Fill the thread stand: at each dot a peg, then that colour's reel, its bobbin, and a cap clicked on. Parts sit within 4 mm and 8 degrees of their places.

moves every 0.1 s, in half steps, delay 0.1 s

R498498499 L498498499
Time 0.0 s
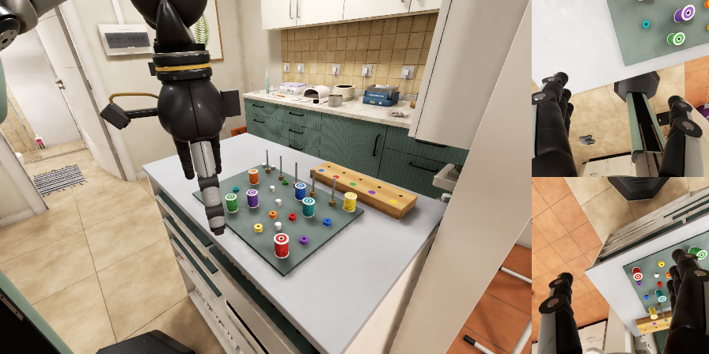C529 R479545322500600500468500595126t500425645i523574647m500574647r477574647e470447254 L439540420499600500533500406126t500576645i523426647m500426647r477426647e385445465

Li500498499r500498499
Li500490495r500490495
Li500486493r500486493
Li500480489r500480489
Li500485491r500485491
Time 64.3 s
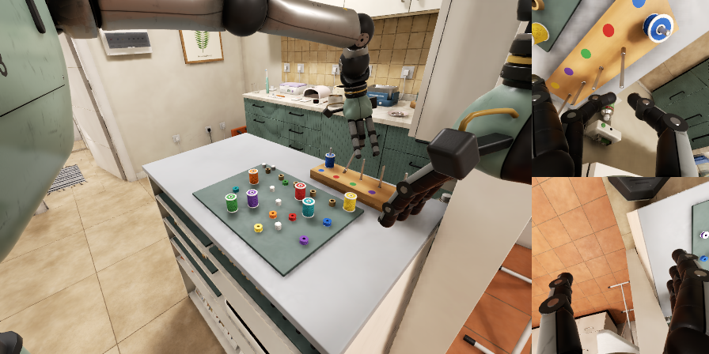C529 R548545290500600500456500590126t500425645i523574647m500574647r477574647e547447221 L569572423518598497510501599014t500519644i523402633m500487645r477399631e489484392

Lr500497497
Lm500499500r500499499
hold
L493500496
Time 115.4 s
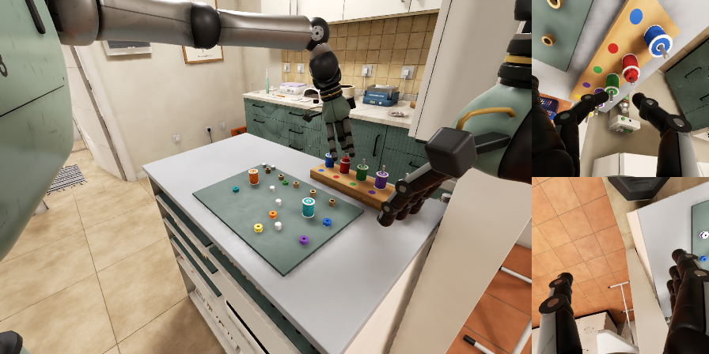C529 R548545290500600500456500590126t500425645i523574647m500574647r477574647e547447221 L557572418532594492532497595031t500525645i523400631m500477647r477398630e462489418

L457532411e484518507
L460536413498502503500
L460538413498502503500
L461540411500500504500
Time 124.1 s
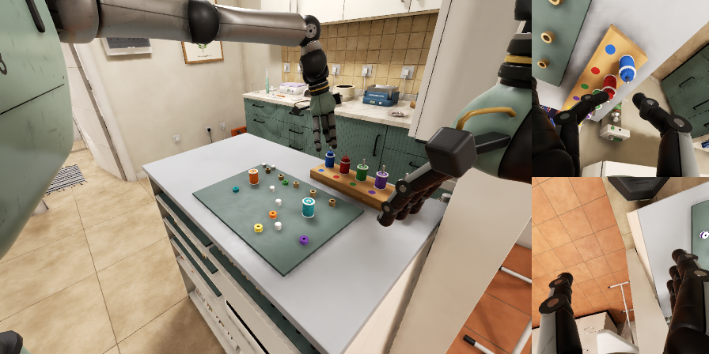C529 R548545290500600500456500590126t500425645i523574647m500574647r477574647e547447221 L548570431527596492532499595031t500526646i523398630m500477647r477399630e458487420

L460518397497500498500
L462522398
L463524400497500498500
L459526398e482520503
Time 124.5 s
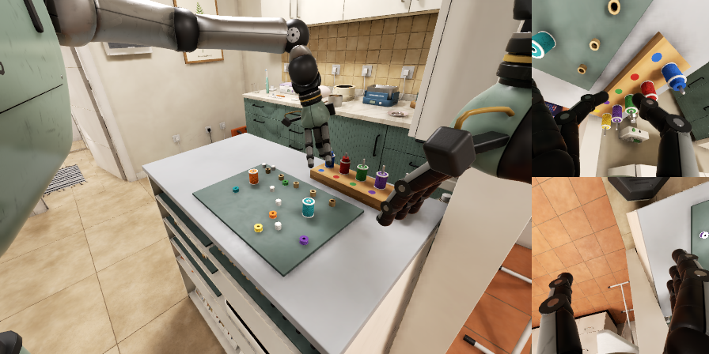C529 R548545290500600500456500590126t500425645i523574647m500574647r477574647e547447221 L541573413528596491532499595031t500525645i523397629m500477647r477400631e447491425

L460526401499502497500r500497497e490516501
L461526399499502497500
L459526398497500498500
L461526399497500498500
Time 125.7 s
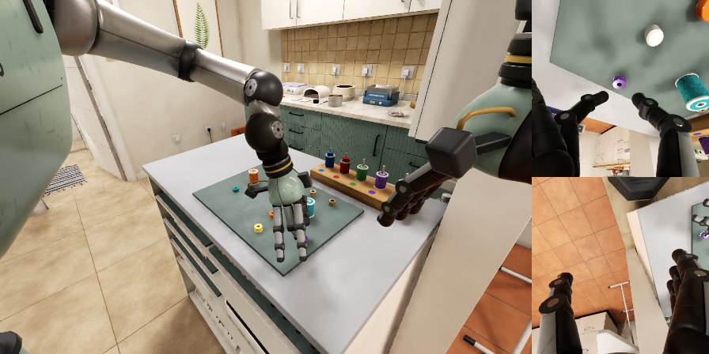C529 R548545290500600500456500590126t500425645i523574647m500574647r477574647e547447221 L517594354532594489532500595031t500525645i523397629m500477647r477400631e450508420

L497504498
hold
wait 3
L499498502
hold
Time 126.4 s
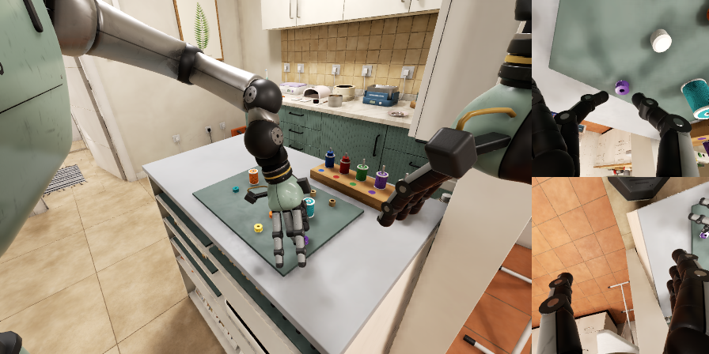C529 R548545290500600500456500590126t500425645i523574647m500574647r477574647e547447221 L517596354532594488532500595031t500525645i523397629m500477647r477400631e450509419

hold
L498500499
L500506500
L500514500t500497500m500502500r500498498
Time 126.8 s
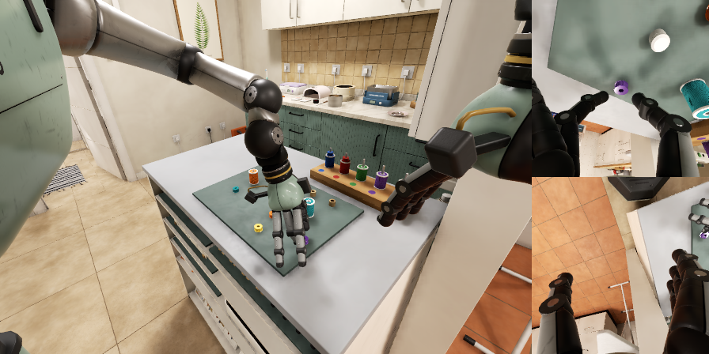C529 R548545290500600500456500590126t500425645i523574647m500574647r477574647e547447221 L517597354532594488532500595031t500525645i523397629m500477647r477400631e450509419

L498516499t500493500m500506500
L498512499m500509500
L498508499t500494500m500507500
Lt500494500m500506500r500497497
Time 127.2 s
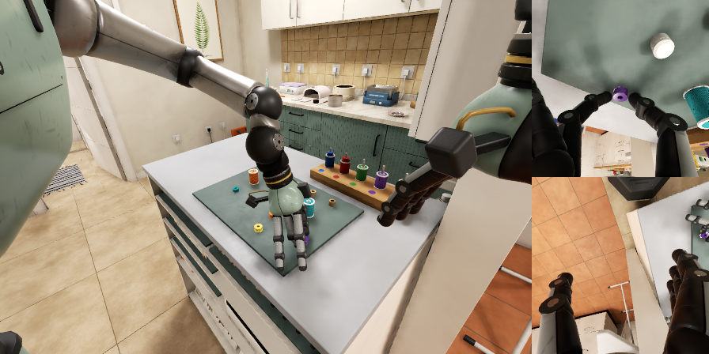C529 R548545290500600500456500590126t500425645i523574647m500574647r477574647e547447221 L517600354532594488532500595019t500520645i523397629m500482647r477401632e449511419

Lt500497499m500502499
Lt500494498i500501501m500507497r500498498
Lt500492496i500505504m500512495r500501501
Lt500491496i500508507m500514494r500504503
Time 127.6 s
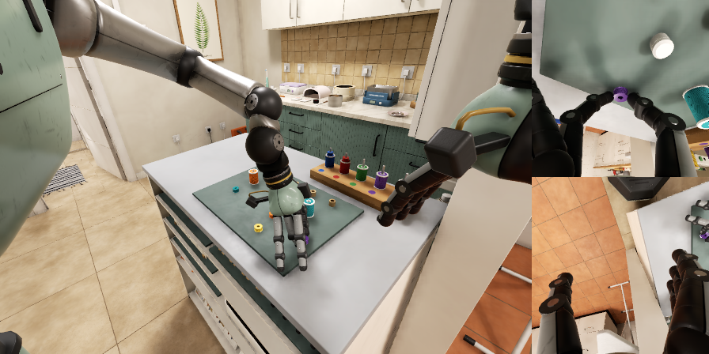C529 R548545290500600500456500590126t500425645i523574647m500574647r477574647e547447221 L517600354532594489532500595016t500518645i523398630m500484647r477401633e449511419

L497500498t500491497r500506505
L498486499t500491497i500506505m500513495r500506505
L504472505i500507505r500507505
L526464519t500494498m500509497r500504503
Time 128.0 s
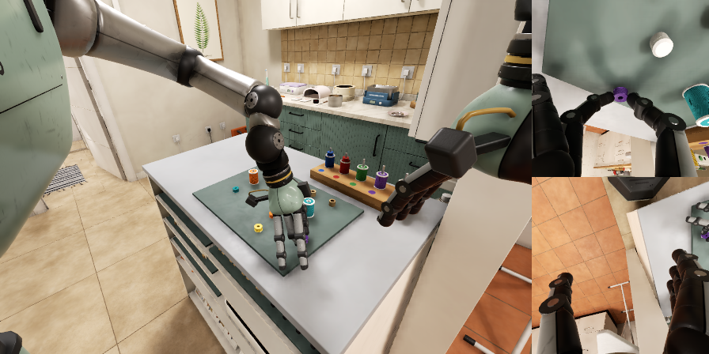C529 R548545290500600500456500590126t500425645i523574647m500574647r477574647e547447221 L517598354532594488533500595015t500518645i523406636m500485646r477407637e449511419

L548464537t500496499i500502501m500506499r500501500
L567464552r500496497
L578462561i500500499m500506498
L580462562i500501501r500494496e530468496
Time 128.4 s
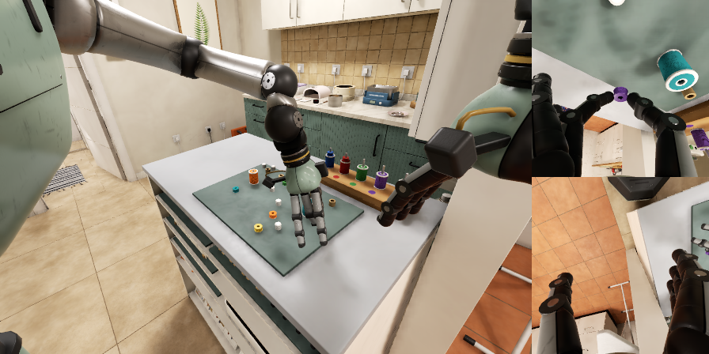C529 R548545290500600500456500590126t500425645i523574647m500574647r477574647e547447221 L529591363532594488532501595016t500518645i523410639m500484647r477412641e452506420

L582462563i500503501e534468492
L580464562e537474487
L582462563i500501500r500497498e543476481
L582462566e548474477
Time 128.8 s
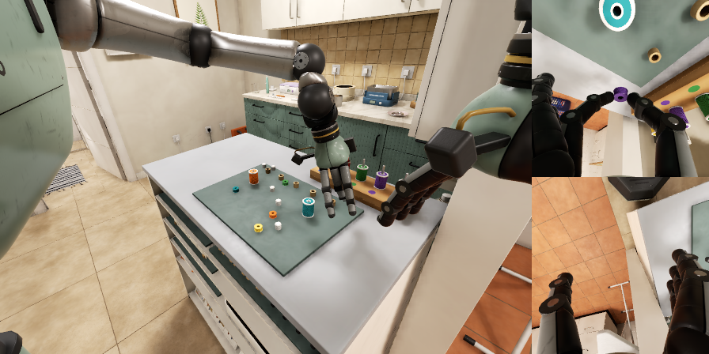C529 R548545290500600500456500590126t500425645i523574647m500574647r477574647e547447221 L547583377532594488533501595016t500518645i523413640m500484647r477407637e459499418

L581464565
L580464562
L580464562
L571470557
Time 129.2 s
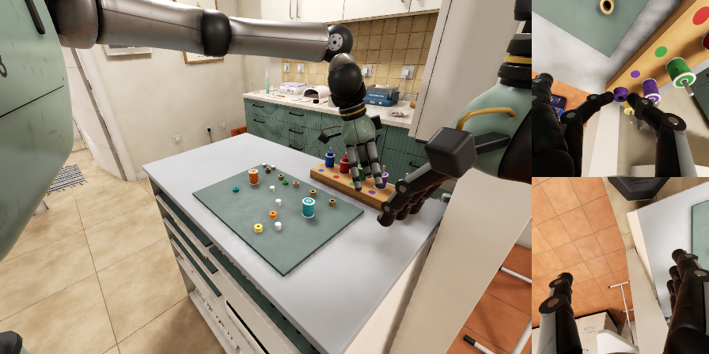C529 R548545290500600500456500590126t500425645i523574647m500574647r477574647e547447221 L566576390532594488533501595016t500518645i523412639m500484647r477406636e470494412

L558478547t500495498i500501501m500507498
L541488533m500506498
L527496522m500507498
L511500513m500506498
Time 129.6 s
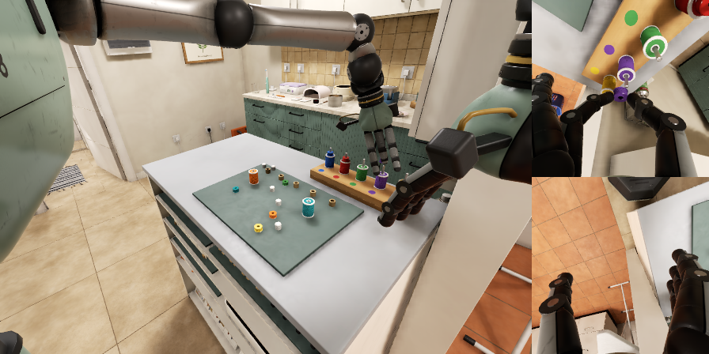C529 R548545290500600500456500590126t500425645i523574647m500574647r477574647e547447221 L578572399532594488533501595016t500518645i523412640m500484647r477406636e482490401

hold
L496498500501498498500
Lt500496499m500507498
hold
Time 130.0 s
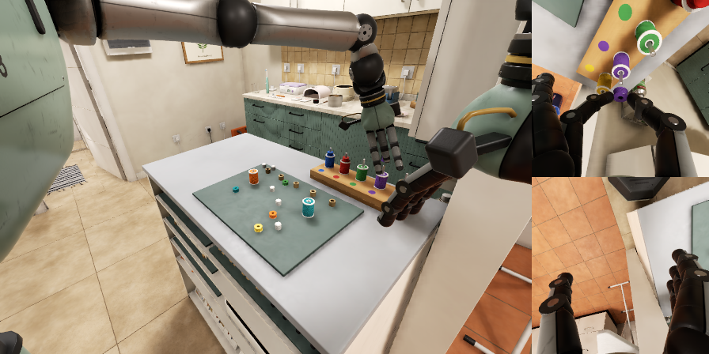C529 R548545290500600500456500590126t500425645i523574647m500574647r477574647e547447221 L579572401533594489532501595016t500518645i523412640m500484647r477406636e484489399

L495500497
hold
L497504498
L497512498
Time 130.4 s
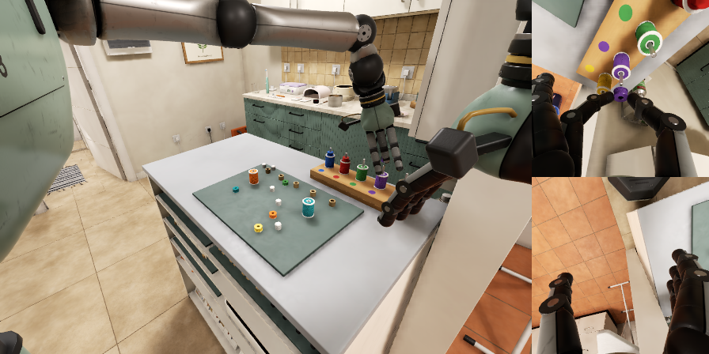C529 R548545290500600500456500590126t500425645i523574647m500574647r477574647e547447221 L579573401533594489532500595016t500518645i523412640m500484647r477406636e483490399

L495518497
L497516498
L496516500
L494520499
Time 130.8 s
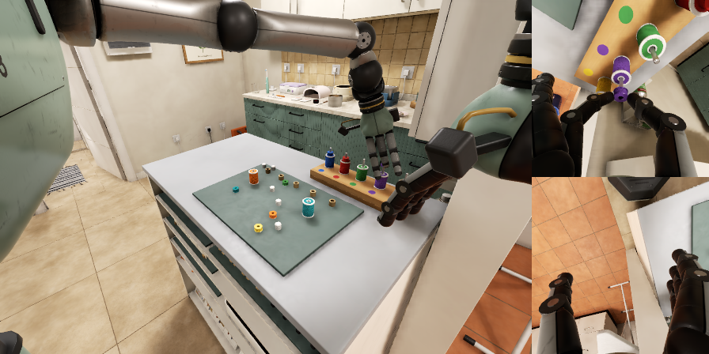C529 R548545290500600500456500590126t500425645i523574647m500574647r477574647e547447221 L579576400533594489532500595016t500518645i523412640m500484647r477406636e484491398

L494522499502500501500
L497520498
L497514498
L497510498
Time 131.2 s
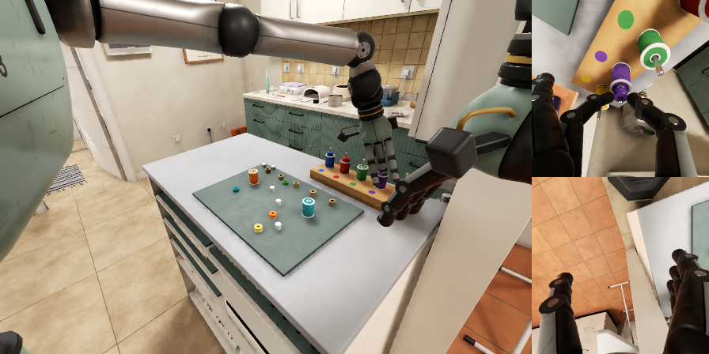C529 R548545290500600500456500590126t500425645i523574647m500574647r477574647e547447221 L579581400532594489532500595016t500518645i523412640m500484647r477406636e484494397

L496506500t500498499m500503499
Lt500499500m500501500
L494500499t500501500m500499500
Lt500501500
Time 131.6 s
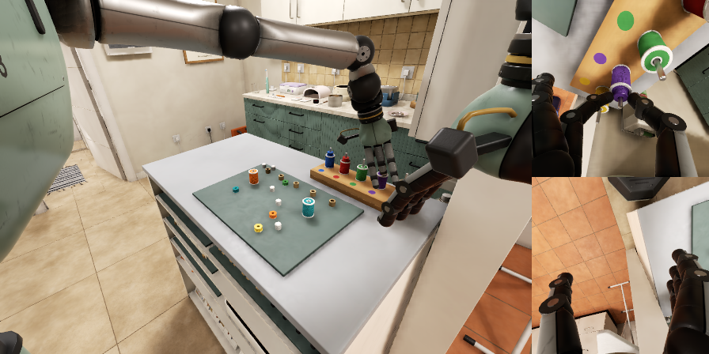C529 R548545290500600500456500590126t500425645i523574647m500574647r477574647e547447221 L579583400532594489532500595017t500519645i523412640m500484647r477406636e485495396

Lt500501500m500499500
L497500498t500502500m500499500
Lt500506500i500499499m500494500
Li500492495r500496496
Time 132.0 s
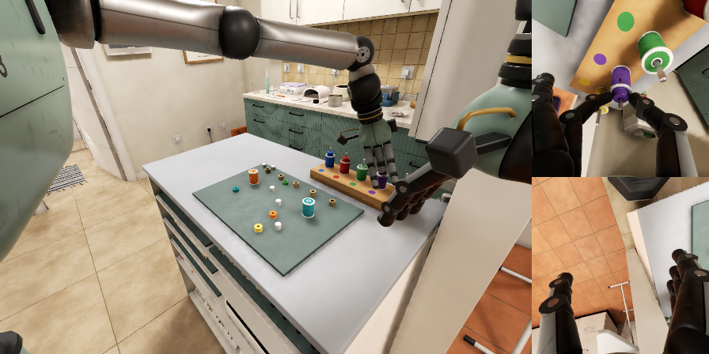C529 R548545290500600500456500590126t500425645i523574647m500574647r477574647e547447221 L579583400532594489532500595020t500520645i523412640m500482647r477406636e485495396

Li500489492r500495496
Li500489492
L492496498i500492494
Li500495496r500496496
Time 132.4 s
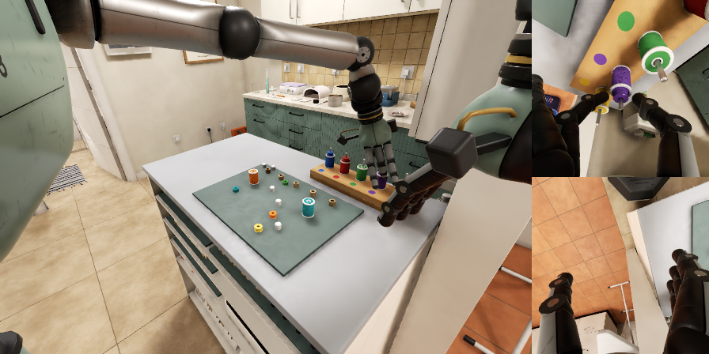C529 R548545290500600500456500590126t500425645i523574647m500574647r477574647e547447221 L579583400532594489532500595031t500525645i523402633m500477647r477402634e485495396

Lr500496496
Li500499499
hold
L496496500
L496484500i500498498
L496468500
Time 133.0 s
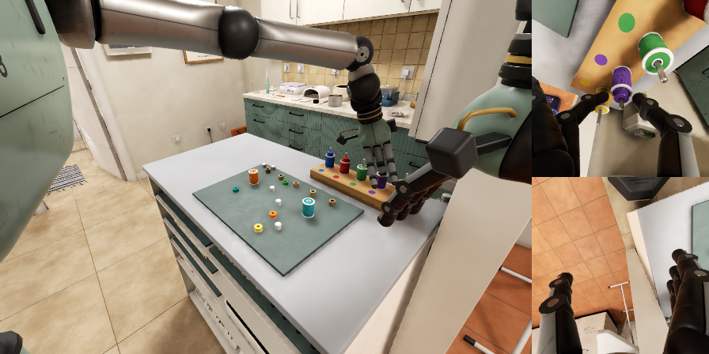C529 R548545290500600500456500590126t500425645i523574647m500574647r477574647e547447221 L579583400532594489532500595031t500525645i523399631m500477647r477402633e484495397

L494448499500508500500
L486436501500514500500
L455456511498516499500
L419486521498516499500
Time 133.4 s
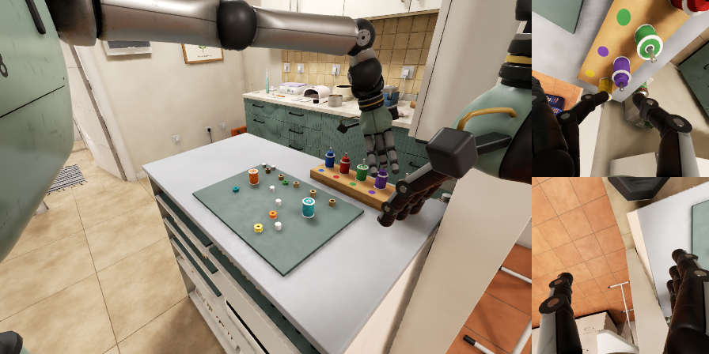C529 R548545290500600500456500590126t500425645i523574647m500574647r477574647e547447221 L578573401532594488537500593031t500525645i523399631m500477647r477402633e483490400

L401514528500518500500
L403524528500518500500e422508557
L406530527499516502500
L408534524499518502500
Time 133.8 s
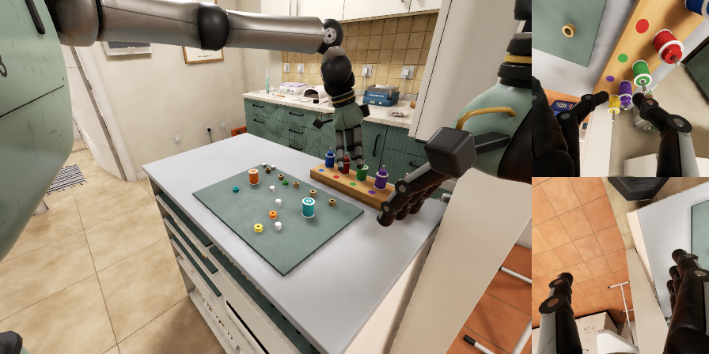C529 R548545290500600500456500590126t500425645i523574647m500574647r477574647e547447221 L560574406530594484548499588031t500525645i523399631m500477647r477402633e465490416

L408536524500518500500
L407534525498516499500
L404534526497516501500
L407534525500518500500
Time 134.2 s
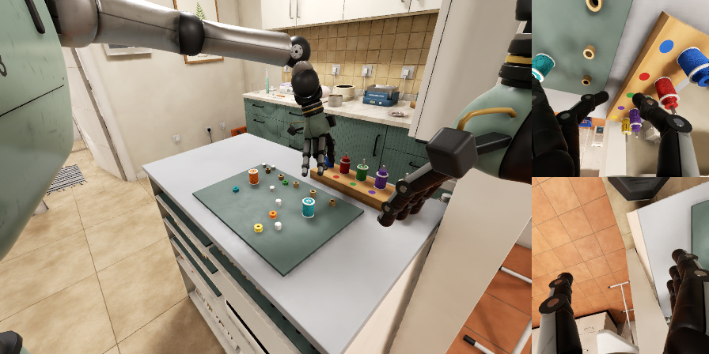C529 R548545290500600500456500590126t500425645i523574647m500574647r477574647e547447221 L543581411528594481558500582031t500525645i523399631m500477647r477402633e448493424

L410534525500518500500
L411536523500518500500
L422536520500516500500
L435532516500516500500
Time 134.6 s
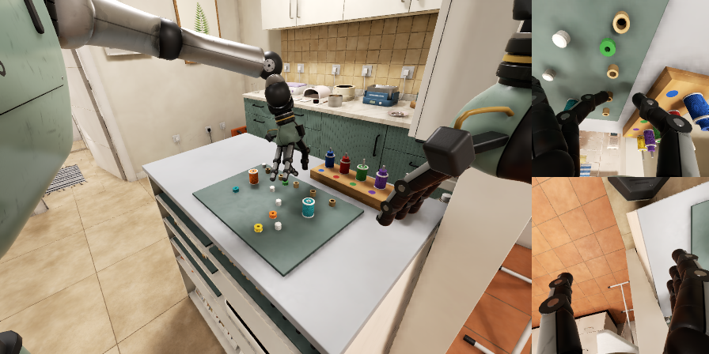C529 R548545290500600500456500590126t500425645i523574647m500574647r477574647e547447221 L520590418525594476569500572031t500525645i523399631m500477647r477402633e433494429

L457528510499512502500
L476522505
L488512500500502500500
hold
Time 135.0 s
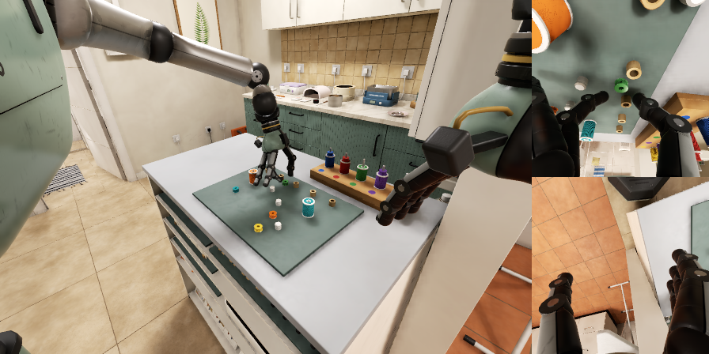C529 R548545290500600500456500590126t500425645i523574647m500574647r477574647e547447221 L510596421522594473575501566031t500525645i523399631m500477647r477402633e428496429

hold
hold
hold
L501498498
L504498498
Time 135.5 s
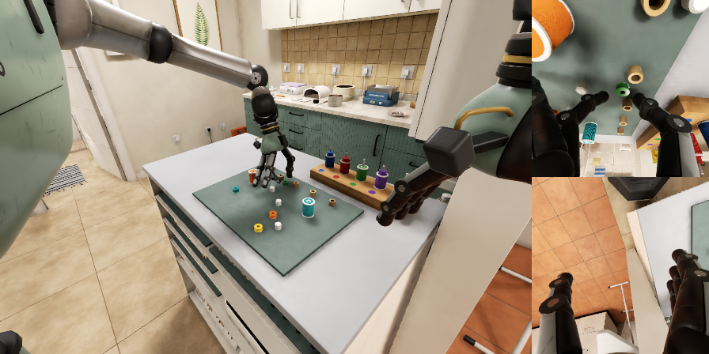C529 R548545290500600500456500590126t500425645i523574647m500574647r477574647e547447221 L510597421522594473575501566031t500525645i523399631m500477647r477402633e427496429

hold
hold
hold
L499504497
L499510497t500497499i500498498m500503499r500495496
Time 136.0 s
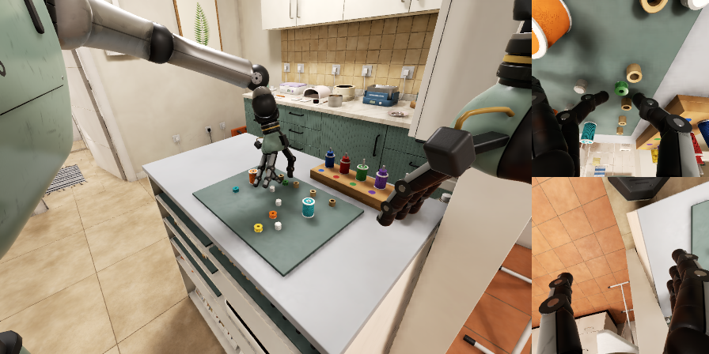C529 R548545290500600500456500590126t500425645i523574647m500574647r477574647e547447221 L510597421522594473575501566031t500525645i523399631m500477647r477402633e427496429

L499514497t500493499m500506499
L501512498t500490500m500510500
L499506497t500496500m500502500
L498502499t500496499i500499499m500506498r500500499
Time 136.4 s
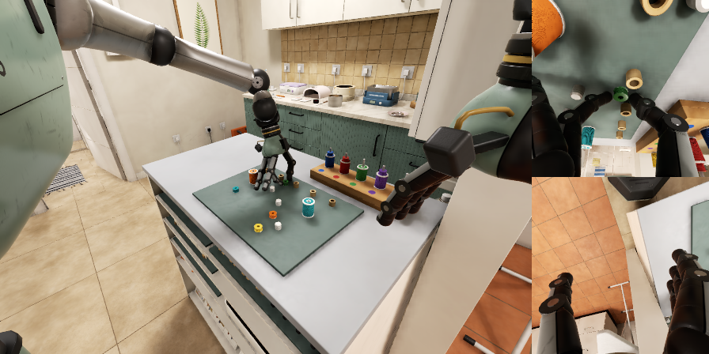C529 R548545290500600500456500590126t500425645i523574647m500574647r477574647e547447221 L511600421522594473575501566019t500519645i523400631m500483647r477399631e429497429

L497500498t500493497i500502502m500511495r500503503
Lt500492497i500505504m500514495r500506505
Li500507505m500512496r500507505
Li500507505r500507505
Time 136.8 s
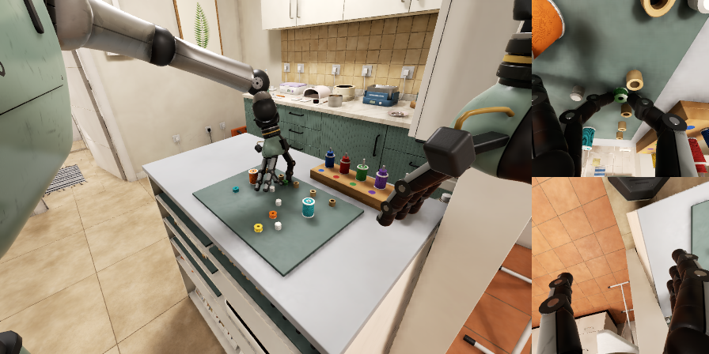C529 R548545290500600500456500590126t500425645i523574647m500574647r477574647e547447221 L511600421523594473575501566016t500518644i523402633m500485645r477402634e428498429

Li500507505r500507505
Li500507504r500507504
Li500507504r500507504
L498500499
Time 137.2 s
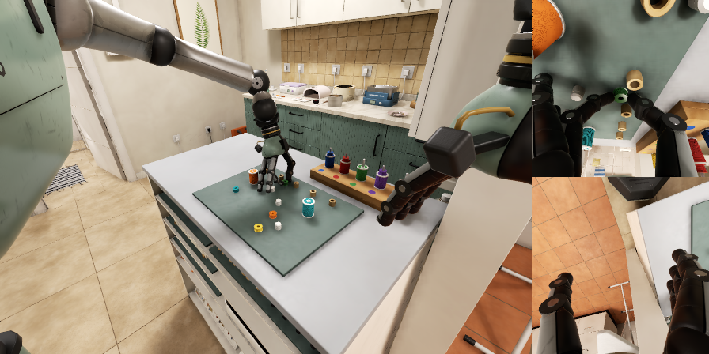C529 R548545290500600500456500590126t500425645i523574647m500574647r477574647e547447221 L511600421522594473575501566015t500518644i523412640m500485646r477412640e428498429

Li500506503r500506503
hold
hold
L499486497500498500500i500506503m500510496r500504502
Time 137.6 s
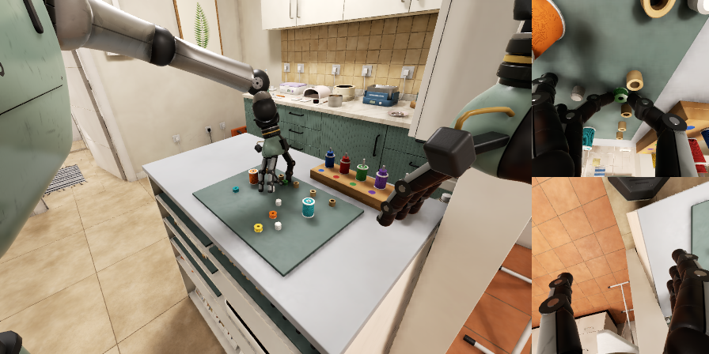C529 R548545290500600500456500590126t500425645i523574647m500574647r477574647e547447221 L510600421522594473575501566015t500518644i523416642m500485646r477418643e429498429

L502470497500496500500
L519454495501488498500e507480504
L542448492500482500500
L567448488500480500500
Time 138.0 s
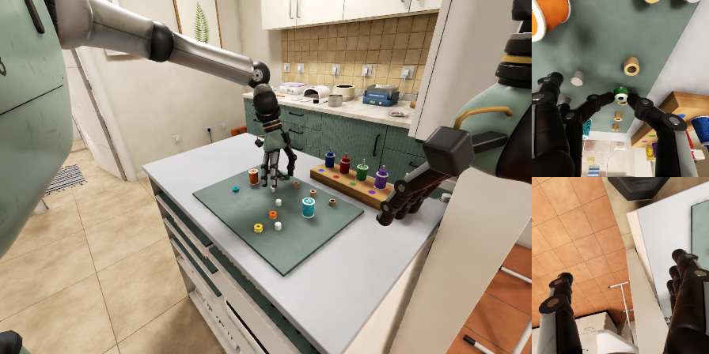C529 R548545290500600500456500590126t500425645i523574647m500574647r477574647e547447221 L513593421524594475571501571015t500518644i523421645m500485646r477421645e428495429

L585454484500480500500
L597456484500478500500
L597458484500478500500
L594460485502480501500
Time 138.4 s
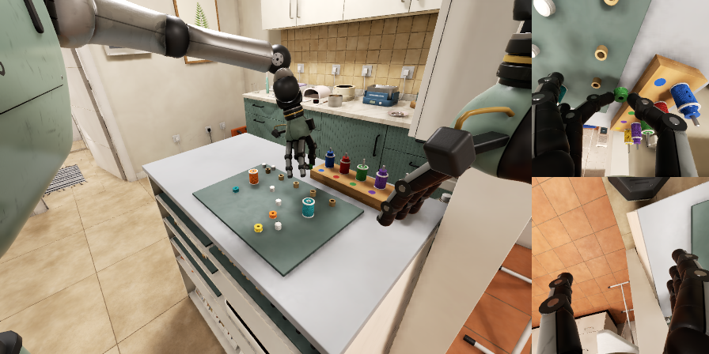C529 R548545290500600500456500590126t500425645i523574647m500574647r477574647e547447221 L532584418528594479559501581015t500518644i523421645m500485646r477422645e440493427

L594460485502480501500
L597460484501478498500
L594464485501478498500
L584468486500480500500
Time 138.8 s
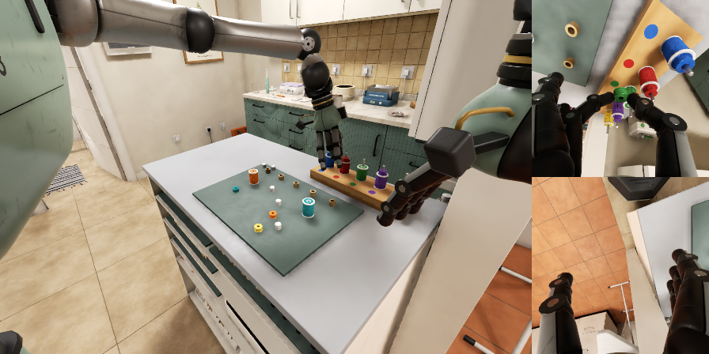C529 R548545290500600500456500590126t500425645i523574647m500574647r477574647e547447221 L553576415530594484545501589015t500518644i523421645m500485646r477422645e457491420

L571474488500480500500
L551488492501484498500
L532496493501490498500
L511498497
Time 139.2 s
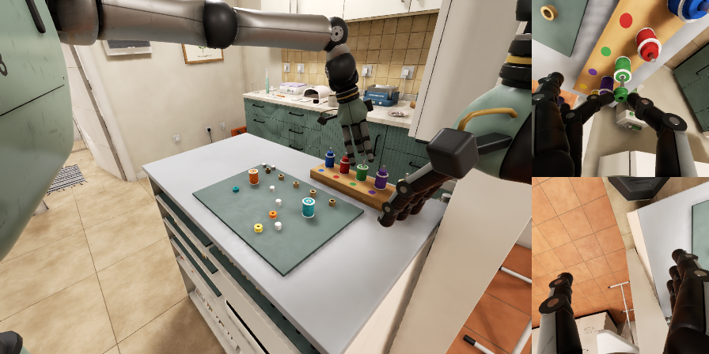C529 R548545290500600500456500590126t500425645i523574647m500574647r477574647e547447221 L568572413532594488533501594015t500518644i523421645m500485646r477422645e472489411

L501498498501498498500
hold
hold
L499510497507500500500
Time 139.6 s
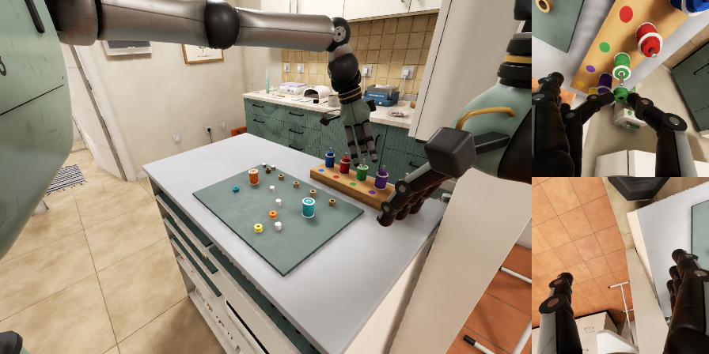C529 R548545290500600500456500590126t500425645i523574647m500574647r477574647e547447221 L569572413533594488532501595015t500518644i523421645m500485646r477422645e473490409

L500520496513500498500
L499518495510500499500
L497514498
L496518500
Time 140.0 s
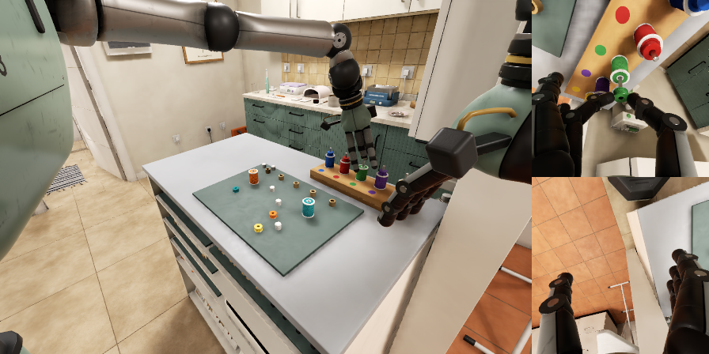C529 R548545290500600500456500590126t500425645i523574647m500574647r477574647e547447221 L570576412533594494532494595015t500518644i523421645m500485646r477422645e473491409

L496522500
L497520498
L497518498
L497514498
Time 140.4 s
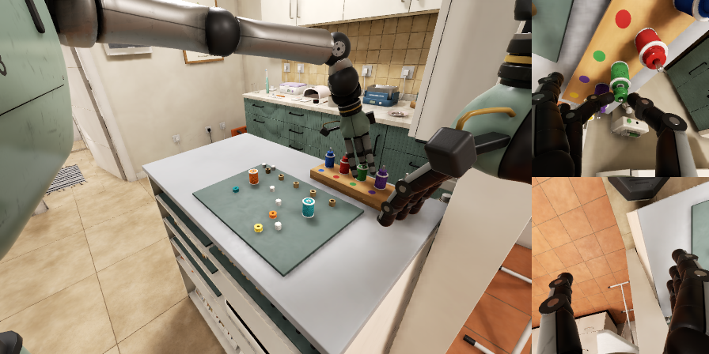C529 R548545290500600500456500590126t500425645i523574647m500574647r477574647e547447221 L569581412533594494532495595015t500518644i523421645m500485646r477422645e473493409

L497508498t500494498i500501500m500507498
L498502499t500498499m500502499
L497502501t500501500i500499500m500499500
Li500499500
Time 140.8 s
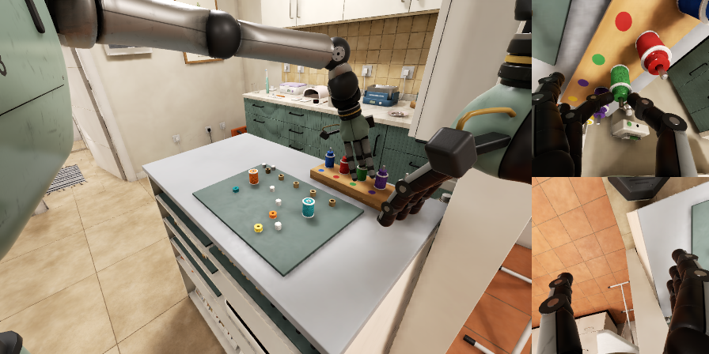C529 R548545290500600500456500590126t500425645i523574647m500574647r477574647e547447221 L569583412533594494532494595016t500518644i523422645m500484646r477422645e474495408

Lt500501500
L497498498t500501500m500499500
Lt500503500m500497500
Lt500506500i500492496m500494500r500492496
L497494498i500486492r500486492
L497480498i500486492m500496501r500485491
